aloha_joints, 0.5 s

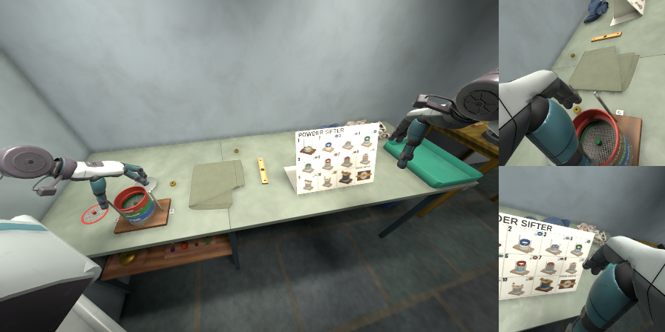R joints 86 49 -51 110 -128 90 -132, 751 -225 339, 0 0 -100, 100 0 0, 119, tips 21 -14 152, 30 130 154, 6 130 155. L joints 92 125 -98 126 103 -31 -26, 323 601 173, 0 -2 -100, -97 25 0, 119, tips 22 14 152, 30 -128 154, 6 -130 155. Torso joints 500. Base. Head 25 45. Camera 177 34 670, 65 30 -70, 42 -91 0
[1.609, 2.187, -1.705, 2.192, 1.800, -0.534, -0.450, 1.00, 0.022, 0.014, 0.152, 0.030, -0.128, 0.154, 0.006, -0.130, 0.155, 1.503, 0.856, -0.898, 1.921, -2.232, 1.564, -2.308, 1.00, 0.021, -0.014, 0.152, 0.030, 0.130, 0.154, 0.006, 0.130, 0.155, 0.500, 0.000, 0.000, 0.000, 0.429, 0.778]

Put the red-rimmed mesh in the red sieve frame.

[1.631, 2.221, -1.662, 2.191, 1.834, -0.597, -0.456, 0.89, 0.022, 0.002, 0.153, 0.030, -0.120, 0.154, 0.006, -0.123, 0.155, 1.501, 0.856, -0.898, 1.921, -2.233, 1.563, -2.308, 1.00, 0.021, -0.014, 0.152, 0.030, 0.130, 0.154, 0.006, 0.130, 0.155, 0.500, 0.000, 0.000, 0.000, 0.429, 0.778]
